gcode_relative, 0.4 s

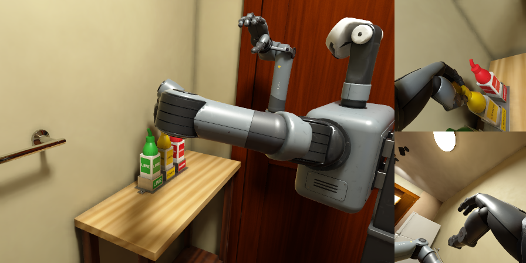R 369 19 572, -18 93 -32, 6 33 94, 68, tips 17 4 124, 27 89 125, 6 89 125, -16 89 121. L 672 118 227, 25 -10 -96, -81 53 -26, 24, tips 17 -28 123, 25 -67 125, 6 -68 125, -14 -62 121. Base. Camera -113 829 521, 63 -73 -28, -75 -66 4

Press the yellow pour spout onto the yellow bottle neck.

T1 G91 G1 X0.0 Y0.0 Z0.0 A0.0 B0.0 C0.0 S68.9
T2 G91 G1 X0.8 Y-0.7 Z-5.1 A0.8 B0.7 C0.0 S8.0
